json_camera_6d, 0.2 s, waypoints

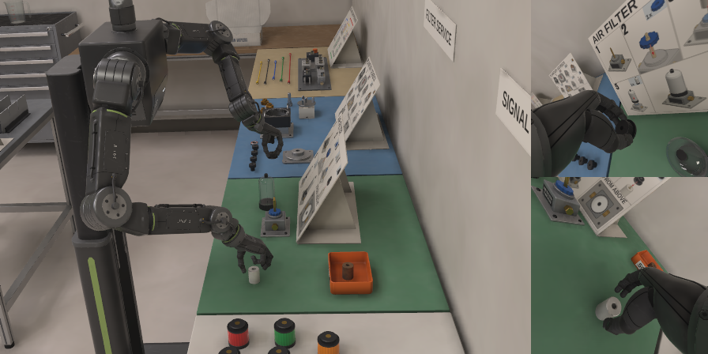R -31 243 1744, 5 90 43, 95 -18 27, 44, tips 12 12 105, 20 68 105, 6 68 105, -8 34 55, -18 33 50. L 24 -81 2144, 5 90 42, -83 27 -48, 21, tips 13 -22 105, 20 -54 105, 5 -56 106, -9 -36 48, -19 -35 43. Base. Camera 1002, -5 -90 -42
{"right": {"position": [-0.031, 0.243, 1.744], "rotation": [-0.318, -0.390, 0.864, 0.947, -0.178, 0.268], "gripper": 0.044, "thumb": [0.012, 0.012, 0.105], "index": [0.020, 0.068, 0.105], "middle": [0.006, 0.068, 0.105], "ring": [-0.008, 0.034, 0.055], "little": [-0.018, 0.033, 0.050]}, "left": {"position": [0.024, -0.081, 2.144], "rotation": [0.553, 0.329, -0.766, -0.832, 0.271, -0.484], "gripper": 0.021, "thumb": [0.013, -0.022, 0.105], "index": [0.020, -0.054, 0.105], "middle": [0.005, -0.056, 0.106], "ring": [-0.009, -0.036, 0.048], "little": [-0.019, -0.035, 0.043]}, "base": [0.000, 0.000, 0.000]}

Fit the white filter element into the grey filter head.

{"right": {"position": [-0.031, 0.256, 1.750], "rotation": [-0.318, -0.389, 0.865, 0.947, -0.179, 0.268], "gripper": 0.041, "thumb": [0.012, 0.011, 0.105], "index": [0.019, 0.068, 0.105], "middle": [0.005, 0.068, 0.105], "ring": [-0.009, 0.034, 0.055], "little": [-0.018, 0.033, 0.049]}, "left": {"position": [0.024, -0.081, 2.144], "rotation": [0.553, 0.328, -0.766, -0.832, 0.270, -0.484], "gripper": 0.006, "thumb": [0.014, -0.031, 0.103], "index": [0.019, -0.050, 0.104], "middle": [0.005, -0.051, 0.104], "ring": [-0.009, -0.036, 0.047], "little": [-0.018, -0.035, 0.044]}, "base": [0.000, 0.000, 0.000]}
